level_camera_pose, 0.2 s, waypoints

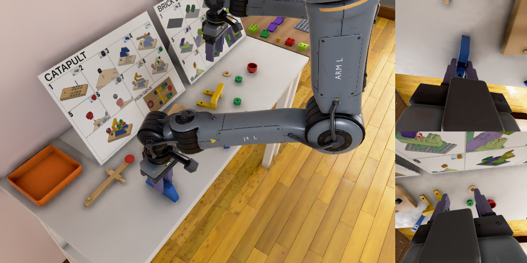R 65 675 1009, 0 100 0, 50 0 87, 60. L -88 742 494, 0 100 0, 60 0 80, 24. Base. Camera 782, 0 73 68, 100 -1 0
R516669502500600500550500587060 L478685373500600500560500580024 B500500500

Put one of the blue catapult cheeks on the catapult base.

L478685373500600500560500580000
